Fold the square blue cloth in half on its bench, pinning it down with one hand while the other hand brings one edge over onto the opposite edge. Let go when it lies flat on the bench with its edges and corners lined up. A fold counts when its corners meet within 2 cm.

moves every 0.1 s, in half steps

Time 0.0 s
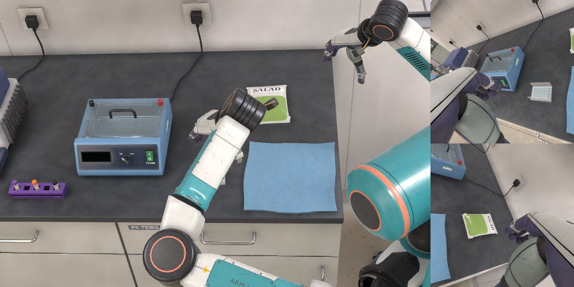C546 R555777572500600500435500576093t515490622i521603619m504605623r487605619l472601598e629784534 L477776512500600500565500424093t515510622i521397619m504395623r487394619l472398598e456757424

hold
R498504492500496500500t500504500i500497501m500496500r500496500l500498501 L504506500500504500500t500496500i500503501m500504500r500504500l500502501
R496512480500492500500t500507500i500494502m500493500r500493500l500495503 L508514502498510500500t500493500i500506502m500507500r500507500l500505503
R492530460500486502500t500510500i500491503m500490500r500490500l500493504 L514534504494516498500t500490500i500509503m500510500r500510500l500507504
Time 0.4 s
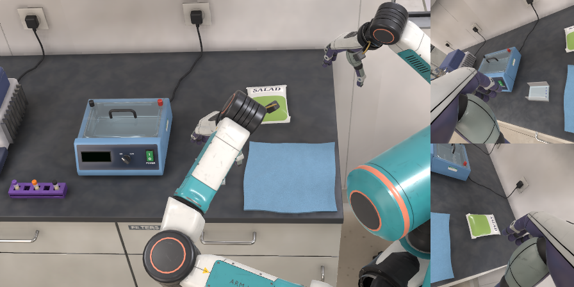C546 R554779569500600500432500573089t515495622i521599620m504600623r488600620l472598600e629785533 L479779512500600499561499420089t515505622i521401620m504400623r488400620l472402600e456757424

R486550438500478502500t500510500i500490503m500489500r500490500l500494503 L524554508492522498500t500489500i500510503m500511500r500510500l500506503
R482560426502474502500t500511500i500489502m500489500r500489500l501493503 L530566510492526498500t500489500i500511502m500511500r500511500l501507503
R482562422500474502500t500511500i500489501m500489500r500489500l501492503 L528570510492526498500t500489500i500511501m500511500r500511500l501508503
R482564422500476502500t500510500i500489501m500489500r500489500l501491503 L528570508494526496500t500490500m500511500r500511500l500509503
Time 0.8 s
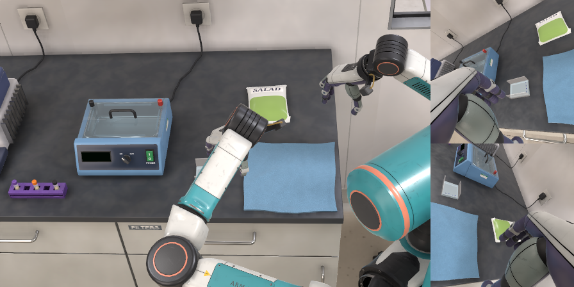C546 R550793553498600501419498559062t515508622i521585623m504586623r488586620l472589604e636792529 L485794514501600492544492411062t515491622i521415623m504414623r488414620l472411604e456765426

R482566426500476502500t500507500i500490500m500489500r500490500l500490503 L528570508494526496500t500493500i500506500m500505500r500504500l500508503
R482568426500474500500t500506500i500495500m500495500r500495500l500490502 L526570508492526498500i500502500m500501500r500504500l500503501e506528506
R482568428500474500500t500505500m500495500r500495500l500497501 L524570508492526498500t500494499i500509500m500503499l500503501
R482570430500474502500t500506500i500497500m500496500r500496500l500497501 L524570508492526498500t500505500i500502500m500502500r500501500l500501500
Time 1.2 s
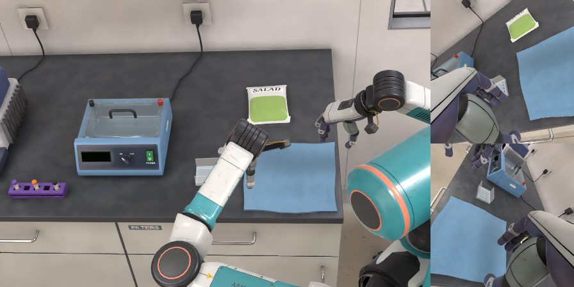C546 R547808537498600502409497542047t515516622i521579623m504578623r488578620l472580607e641800523 L490810516501599486525486404048t515484622i521422623m504419623r488419620l472417606e457772427

R484574432500474502500t500501500i500495500 L522572508494526498500t500503500m500502500r500501500
R486578436500474502500t501516496i499486498m500493498 L518572506494526498500t500501500
R486580442500476502500t500498500i500499500m500499500l500499500 L516572504492526498500t501486498i500507500m500503500
R488574454500476502500t500499500m500501500 L514566504492526498500t500499500i500499500m500501500
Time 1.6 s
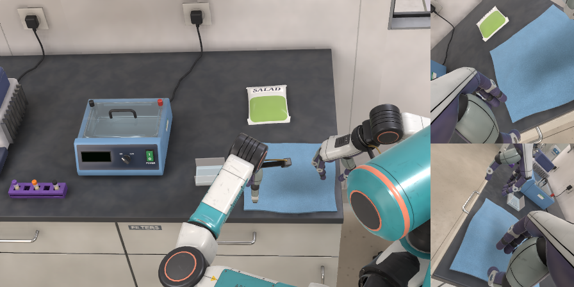C546 R543826523496600501403496524034t515523621i521571623m504573622r488576620l472578607e645807517 L494826518499598480505480402043t516481621i521424623m504421623r488419620l472417606e460780429

R492566468500474502500 L510554504492526496500t500498500i500501500m500501500
R498548482500478502500 L504536502494520496500t499505501i500496500m500499500
R500530492500486502500 L502522500498514498500e500502500
R500516498500494500500 L500510500500508500500m500499500
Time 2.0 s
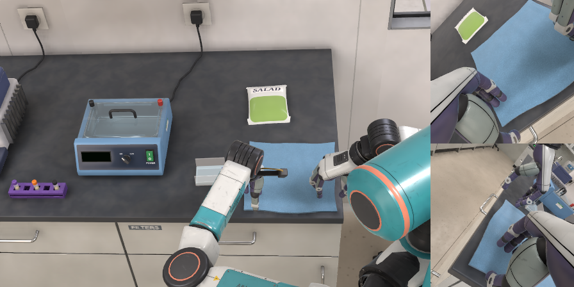C546 R543835520495600501401495510040t515520622i521575623m504575623r488576620l472578607e648810513 L495833518498597476490476403049t515484622i521421623m504421623r488419620l472417606e461783430

hold
L500500498
hold
hold
hold
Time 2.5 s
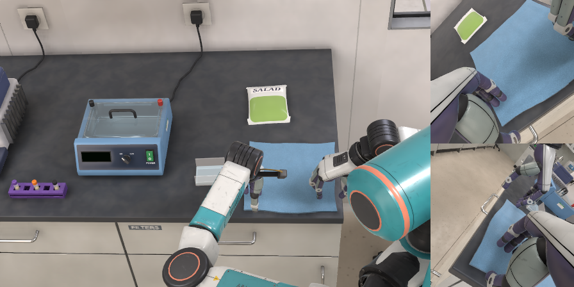C546 R543836520495600501401495510040t515520622i521575623m504575623r488576620l472578607e648810513 L495834518498597476490476403049t515485622i521420623m504420623r488419620l472417606e461783430

R498512498 L498518498
R494524496 L496534496
R496524496 L496530496
R498514498 L498518500
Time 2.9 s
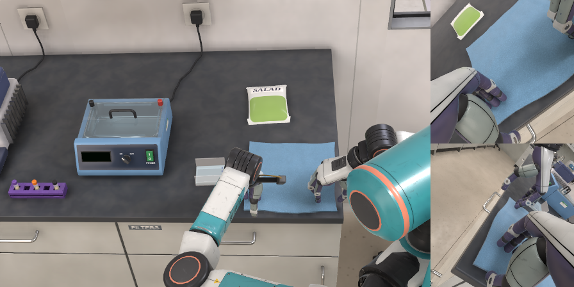C546 R542840520495600501401495510040t515520622i521575623m504575623r488576620l472578607e648812512 L494839517498597476490476403049t515485622i521420623m504420623r488419620l472417606e462786429

R500506498
hold
hold
Li500499500m500498501
R500500500t500502500i500498500m500499500r500497500l500492501
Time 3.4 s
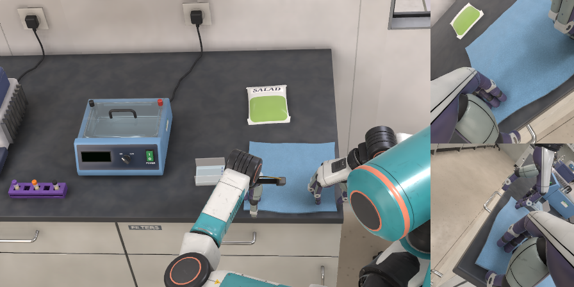C546 R542840519495600501401495510040t515520622i521575623m504575623r488576620l472577607e648812511 L494840518498597477490477403049t515485622i521421623m504421623r488419620l472417606e462786429

R498504500t500505500i500495500m500495500r500494500l500489501 Li500498500
R496508500i500495500r500494500 L500504498m500497500
R494506500t500504500i500494500m500495500r500494500l501497500
R494502500t500504500i500494500m500495500r500494500
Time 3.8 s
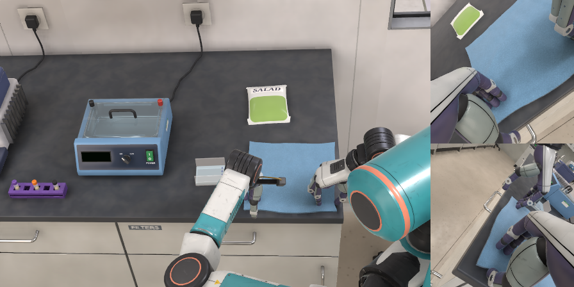C546 R541841519495600501401495510031t515524622i521570623m504570623r488569620l472567608e647813511 L494840518498597477490477403049t515485622i521420623m504421623r488419620l472417606e462787429

R494502502i500494500m500495500r500494500l500497500
R494502502t500504500i500494499m500495500r500494500l500499500
R494502500500502500500t500504500i500493499m500495500r500494500 Lm499497501
R494502500t500505500m500495500r500494500l500498500
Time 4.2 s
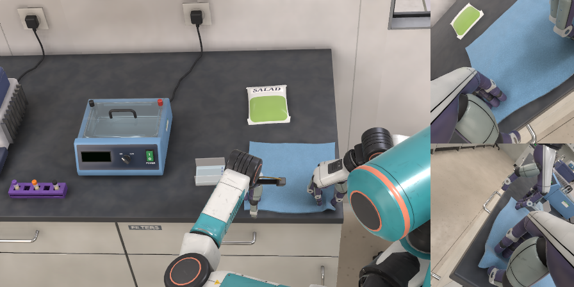C546 R539841519495600501401495511019t515528622i521561623m504563623r488560620l473566608e645814511 L494840518498597477490477403049t515485622i521420623m504421623r488419620l472417606e462787429

R494502502t500505500i500497500m500495500r500494500l500494500
R494502502t500505500i500498499m500495500r500494500l500492500 Lm500497501
R496502500t500505500i500496499m500495500r500494500l500492499 Lm500496501
R496502500t500505500i500499500m500495500r500494499l500493499
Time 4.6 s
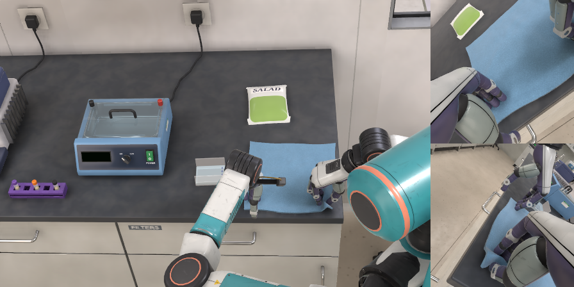C546 R538841520495600501401495511009t515534622i521557622m504558623r488553620l472557607e644815512 L494840518498597477490477403050t515485622i521420623m504420623r488419620l472417606e462787429

R494502502t500505500i500502501m500495500r500494499l500495499 Li500498500
R494502502t500505500i500502501m500495500l500498500
R496502500t500505500i500498500m500495500
R496500500t500506500i500496499m500495500l500499500
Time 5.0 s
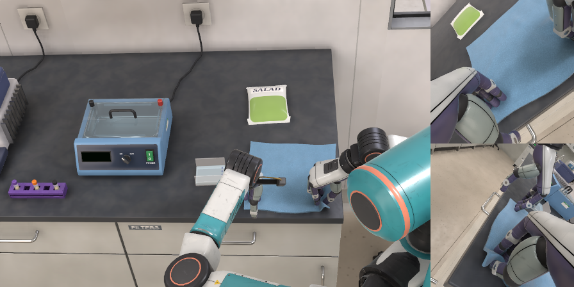C546 R537841520495600501401495511004t515537623i521558622m504553624r488548619l472554607e642815512 L494840518498597477490477403050t515485622i521420623m504420623r488419620l472417606e462787429

R494490502t500507500i500495499m500494500l500496499
R488474502t500504499i500496499
R470450502i500496499
R452434502i500495499
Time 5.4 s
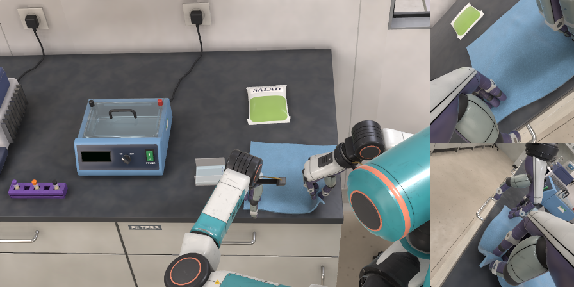C546 R532833520495600501401495511002t515536624i521554621m504551625r488548619l472550606e637815515 L494840518498597477490477403050t515485622i521420623m504420623r488419620l472417606e462787429

R434440504500498500500i500495499 Lm500496500
R424454504i500495498 Li500499500
R432470502t500509498i500499500m500495498
R450484502t501514495i499497499m501494497 Lm500496501
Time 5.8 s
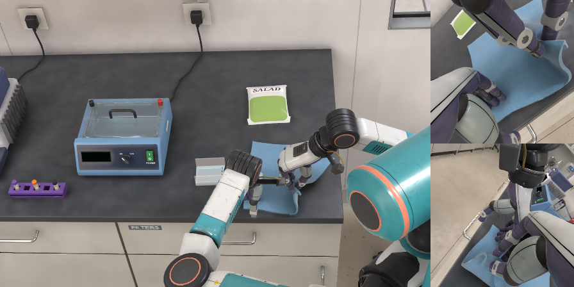C546 R517825520495600501401495510001t515536624i522553621m503551625r488548619l472550606e618815520 L494840518498597477490477403050t515485622i521419623m504419623r488419620l472417606e462787429

R474492502t501516494i499495498
hold
hold
Rm500493497
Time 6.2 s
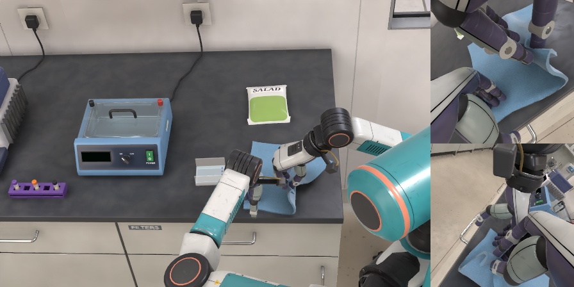C546 R515824521495600501401495510001t515537623i521553620m504551625r488548619l472550606e614815520 L494840518498597477490477403051t515485622i521419623m504419623r488419620l472417606e462787429

L500502498i500500501m500497501
R492500500 L500492492
R482502500 L500476482
R464504502500502500500 L498468460498502500500m500499500
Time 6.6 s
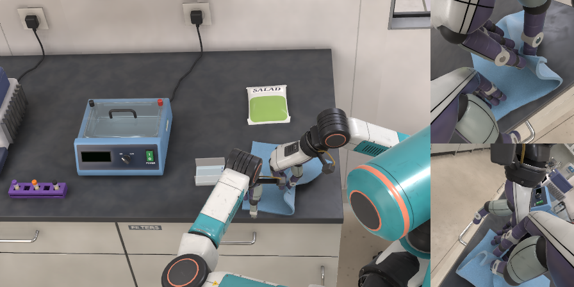C546 R512825521495600501401495510000t515537623i521553620m503551625r488548619l472550606e612815520 L494836515498597476490476403052t515485622i521419624m504417624r488419620l472417606e461786428

R446508502 L496466436i500501499m500502499
R440520502500502500500 L494474422500504500500m500503499
R444530502 L494484418
R460538498500502502500 L500490432498502500500
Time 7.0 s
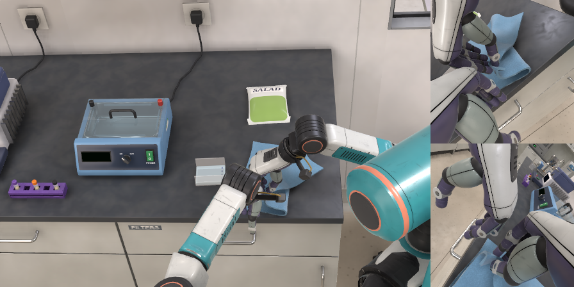C546 R499830521495600500401495511000t515537623i521553620m503551625r488548619l472550606e601817519 L493832498497597477488477403050t515485622i521420623m504419623r488419620l472417606e454784414

R478542502502504502500 L500496458498502500500
R492538504 L502500484
R500522502500502500500
R502510500
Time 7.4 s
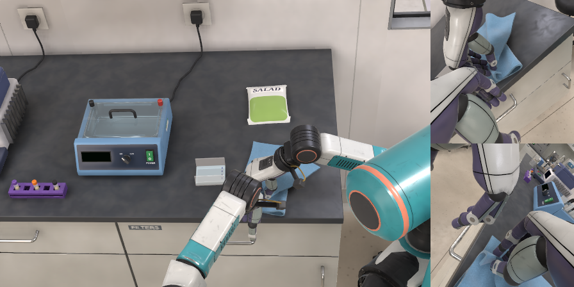C546 R498837522495600501401495513000t515537623i521553620m503551625r488548619l472550606e600820517 L493832494497597476487476404050t515485622i521420623m504419623r488419620l472417606e453783409

hold
R500500498
R498500498
hold
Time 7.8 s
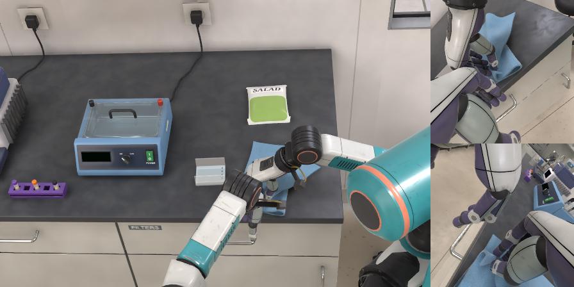C546 R498837522495600501401495513000t515537623i521553620m503551625r488548619l472550606e601820516 L493832494497597476487476404050t515485622i521420623m504419623r488419620l472417606e453783409

L502498498
hold
R498498498
hold
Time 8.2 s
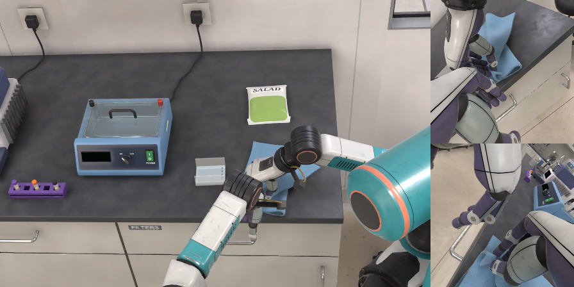C546 R498837522495600501401495513000t515537623i521553620m503551625r488548619l472550606e600820516 L493832494497597476488476404050t515485622i521420623m504419623r488419620l472417606e453783409

R500498500
L500498500
hold
Rt501513495i500496499m501496497r500501501l500501500
R500498500t501501498i500507502m500508500r499512503l498510502 L500500500
R498496500t500485499i500521503m500520500r498529503l498523502
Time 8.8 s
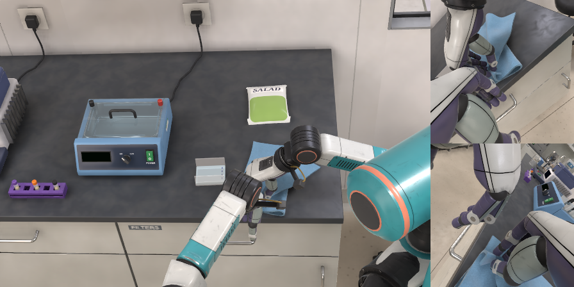C546 R497837522495600501401495513001t515537623i521555621m503553624r487551620l471553607e600820516 L493831494497597476488476404050t515485622i521420623m504419623r488419620l472417606e453783409

R496494500t500477499i499524502m501525499r499528500l500526501
R496492500t500478500i500520501m501521499r501520498l502521499
R498490500i500510499m501513498
R498486500t500496500r501504499l501506499
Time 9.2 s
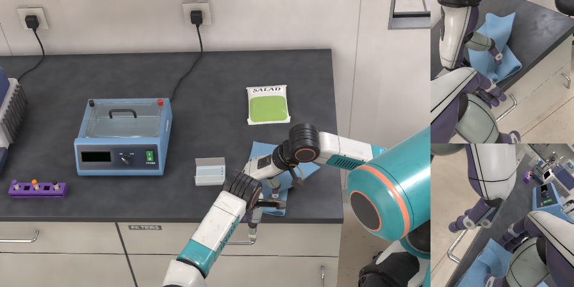C546 R497835522495600501401495513051t515514622i521580623m504580623r487580620l472581607e599819517 L493832494497597476487476404050t515485622i521420623m504419623r488419620l472417606e453783409

R498482500
R500474502500502500500
R506464506500510500500
R520458516500520500500
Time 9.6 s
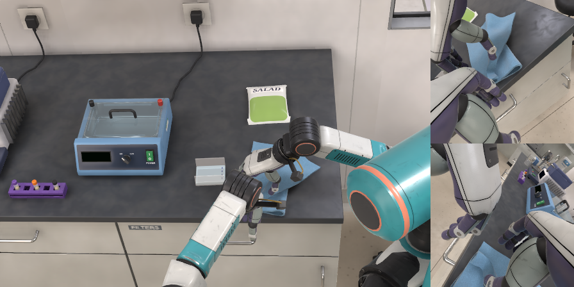C546 R497828523495600501402495518052t515515622i521581623m504581623r487581620l472582606e598817518 L493832494497597476487476404050t515485622i521420623m504419623r488419620l472417606e453783409

R546460536500528500500
R564468550500534500500
R574482556500536500500
R574498558500536500500 L504498504
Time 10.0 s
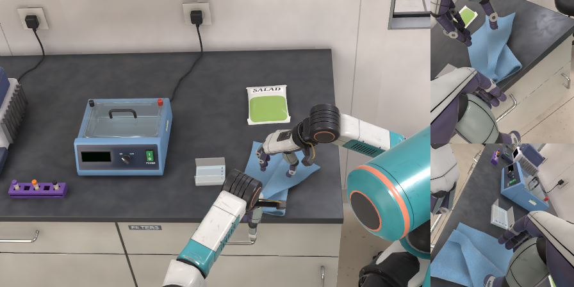C546 R511823534495600502410494543052t515515622i521581623m504581623r487581620l472582606e607815520 L493832494497597476487476404050t515485622i521420623m504419623r488419620l472417606e453783409

R574508560500536500500 L512498516500502500500
R574520558500536498500 L524496530e510494538
R570532554500536498500 L534498544500504500500
R562542548500536498500 L540504552500504500500
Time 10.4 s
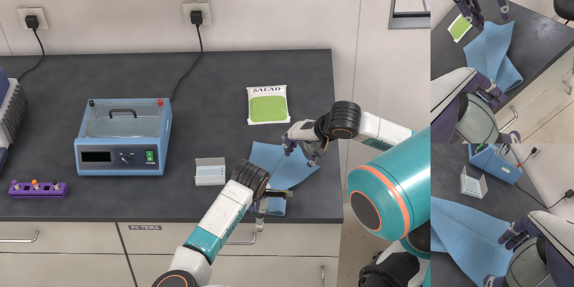C546 R525827546496600503423495564052t515515622i521581623m504581623r487581620l472582606e620816519 L498831501497597476486476404050t515485622i521420623m504419623r488419620l472417606e455783417

R544546534502536500500 L542512556500504500500
R526540520502532500500 L538520548500506500500
R512530508500522500500 L526528532
R504518502500512498500 L514530518502504500500
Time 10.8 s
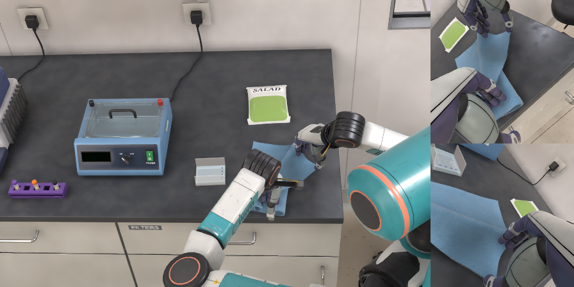C546 R532837551496600504441495580052t515515622i521581623m504581623r487581620l472582606e625820515 L506836512496597476482475405050t515485622i521420623m504419623r488419620l472417606e461786429

L506524508
L502514502
hold
L500502498
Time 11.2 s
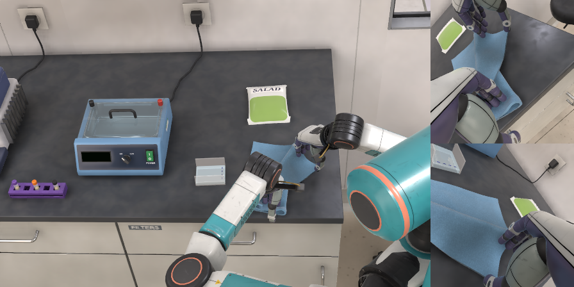C546 R532837551497600504441495581052t515515622i521581623m504581623r487581620l472582606e624820515 L506839513496597476481476405049t515485622i521421623m504421623r488420620l472417606e462788429

R500500500
Li500499501
hold
Li500498500
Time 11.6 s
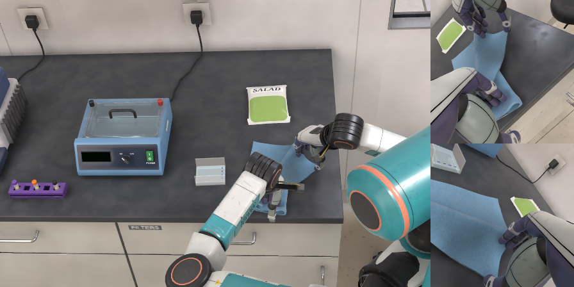C546 R532837552497600504441495581052t515515622i521581623m504581623r487581620l472582606e624820515 L506839513496597477481476405049t515485622i521421624m504421623r488420620l472417606e462788429

R502500498
hold
R502500500 Lm500498501
L500502498
hold
Rt500503499i500497500m500499500r500499500l500499500
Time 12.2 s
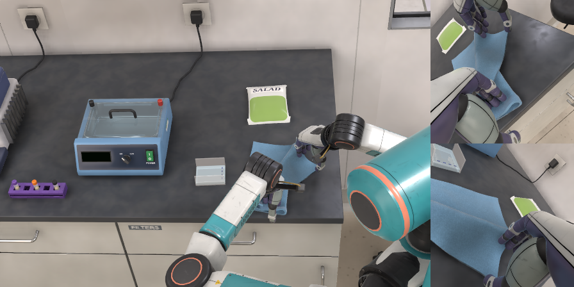C546 R533837551497600504441495581052t515515622i521581623m504581623r487581620l472582606e625820515 L506839513496597477481476405050t515485622i521420623m504420623r488420620l472417606e462788429

R498508500t500506499i500494500m500496500r500495500l501496501
R500520500t500506500i500494500m500495500
R502520500t500503500i500495500m500495500r500495499
R500514500i500496500m500495500r500494499l500496501 Li501498500
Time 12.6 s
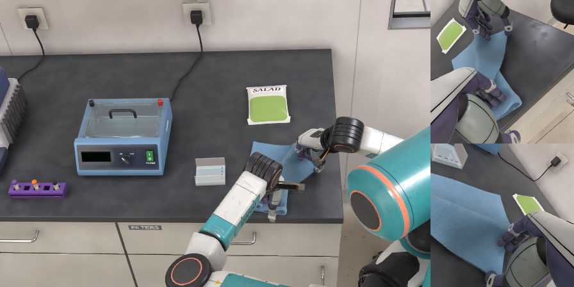C546 R532840551497600504441495581041t515520622i521575623m504577623r487577620l473579607e625821514 L506839513496597477481476405050t515485622i521420623m504420623r488420620l472417606e462788429

Ri500496500m500496500r500494500l500495501
R498502502t500501500i500497500m500496500 Lm500498500
R498500506t500503500i500497500m500496500r500496500l500495500
R496500506t500504500i500497500m500496500r500495500l500496500
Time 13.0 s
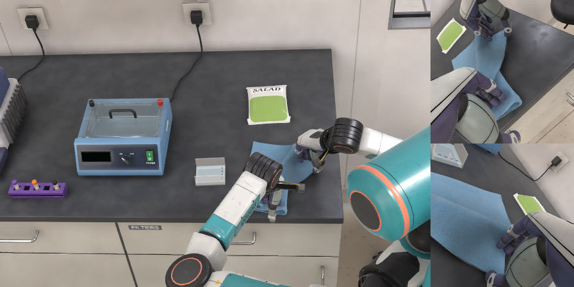C546 R532841552497600504441495581035t515521622i521570623m504571623r487570620l473573608e625821514 L506839513496597477481476405050t515485622i521420623m504420623r488420620l472417606e462788429

R496500504t500504500i500497500m500496500r500494500l500496500
R496500504t500504500i500497500m500496500r500495500l500494500
R498500506t500504500i500497500m500496500r500495500l500494500 Li500499499
R498500506t500504500i500497500m500496500r500495500l500495500
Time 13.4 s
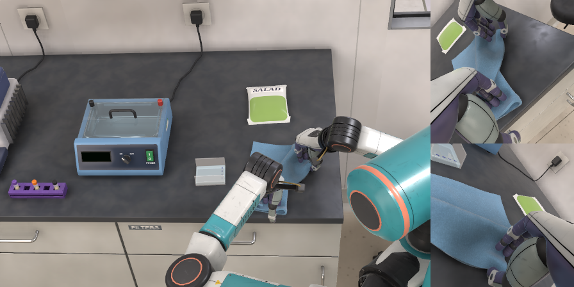C546 R531841553497600504441495581025t515526622i521566623m504566622r487564619l472566608e624821514 L506839513496597477481476405050t515485622i521420623m504420623r488420620l472417606e462788429

R498500504t500504500i500497500m500496500r500495500l500495500
R496500504t500504500i500497500m500496500r500495500l500496500
R496500504t500504500i500497500m500496500r500495500l500495500 Li500500501
R498500504t500504500i500497499m500496500r500495500l500495500
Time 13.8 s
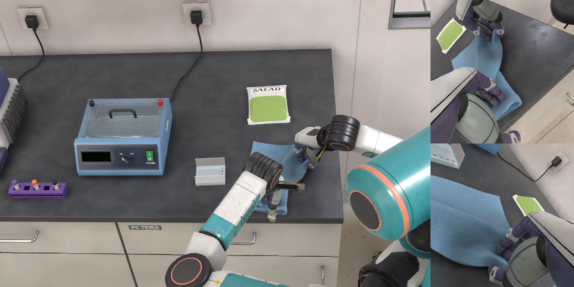C546 R530841554497600504441495581016t515530622i521562623m504561622r487557620l472561608e623821514 L506839513496597477481476405050t515485622i521420622m504420623r488420620l472417606e462788429

R498500504t500504500i500497499m500496500r500495500l500495500
R496500504t499504500m500496500r500494500l500494499 L498502498
R496500504t499505500i500501500m500496500r500494500l500495499
R498500506t500505500i500502501m500496501r500495500l500495499 L498502500
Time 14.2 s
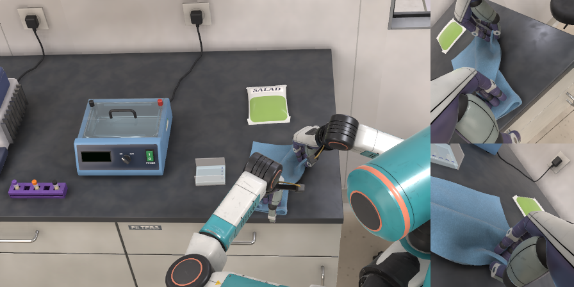C546 R530841555497600504441495581008t515534622i521560622m504556622r487550620l472554607e622821514 L506839512496597477481476405050t515485622i521419623m504419623r488420620l472417606e462788429

R498494506502498502500t500505500m500496501l500496499
R496484506502496502500t500506500i500499500m500495500 Li499500500
R490466508502494502500t500506500i500497500m500494500 L500502498
R480450514504490504500t500507499m500493499
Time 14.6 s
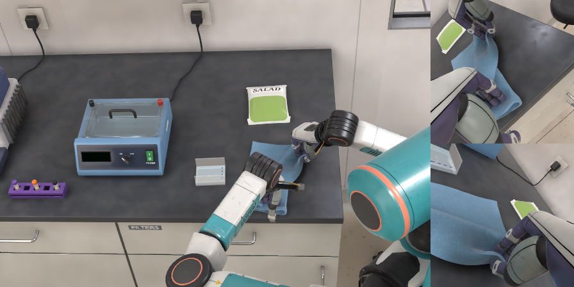C546 R528837557496600506439493579005t515537623i521561622m504554625r487547620l472550606e621820516 L506839513496597477481476405050t515485622i521420623m504420623r488420620l472417606e462788429

R470448522504488504500t500503499
R462456528504488504500i500496499m500495498
R454470530504488506500i500495499 Li501500500
R450482534506490506500
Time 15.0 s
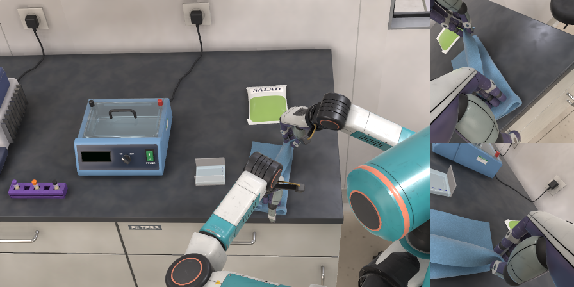C546 R520828563492599508432489573004t515536623i521559622m504552625r487547620l472550606e614816520 L506839513496597477481476405050t515485622i521420623m504420623r488420620l472417606e462788429

R450502532506490504500
R454520530506488504500i500495499
R464532522504488506500 Lm500499501
R478540514504490506500i500495499
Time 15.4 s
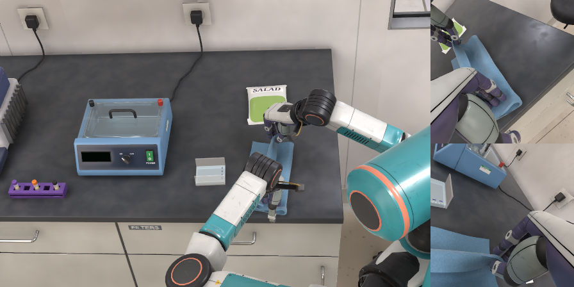C546 R510830569489599510427485567003t514536623i521556622m504552625r487547620l472550606e606815521 L506839513496597477481476405050t515485622i521420623m504420623r488420620l472417606e462788429

R490536506504492504500i500495499
R498524502504494502500 Lm500499500
R500510500i500495499
R500502500i499494498
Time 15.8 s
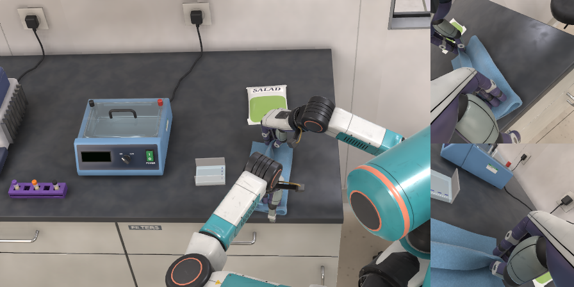C546 R508837570486598512424481562003t514535623i522554621m504552625r487547620l472550606e607817519 L506839513496597477481476405050t515485622i521420623m504420623r488420620l472417606e462788429

hold
Rt501509497i499497499m501494497 Li500499500
Rt502514495i499495498m501493497 Lm500499500
R500498500t502511496i500497499m500496498r500503500l500502501
R498498502t501500498i500506501m499508500r499512501l498511502 Li500499499
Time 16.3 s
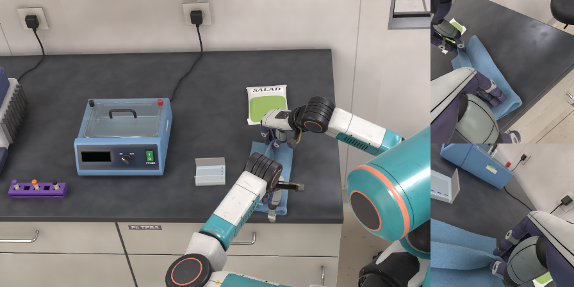C546 R508837570486598512424481563002t514536623i521555621m504552625r487548620l472550606e607817519 L506839513496597477481476405050t515485622i521420623m504420623r488420620l472417606e462788429

R496496504t501488499i500517502m500514499r499522501l499522502
R494494504t500484499i500519502m501519499r500523500l500522501
R494492504t500485500i500515501m501513499r501513499l501514500
R496490504t500492500i500506500m500510499r501508499l501508499
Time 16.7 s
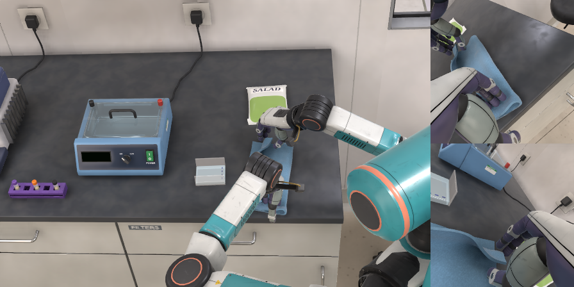C546 R507836571486598512424481563034t515523622i521573623m504570624r487572620l471573608e605816520 L506839513496597477481476405050t515485622i521420622m504420623r488420620l472417606e462788429

R496486504t500497500l501504499 Li500499501
R494480504
R494470504
R496460504l501500500
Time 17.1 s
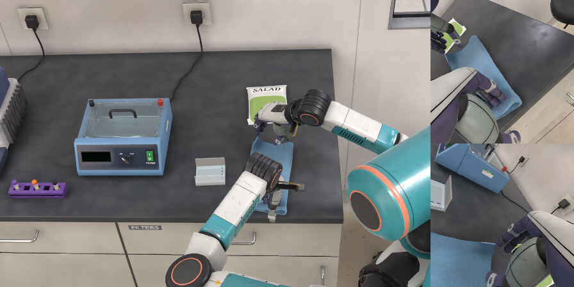C546 R506832572486598512424481563040t515519622i521575623m504575623r487575620l472577607e604814521 L506839513496597477481476405050t515485622i521420623m504420623r488420620l472417606e462788429

R504444498
R518424488
R538422474 L500494496i499500500
R554432462l500501500 L500478496
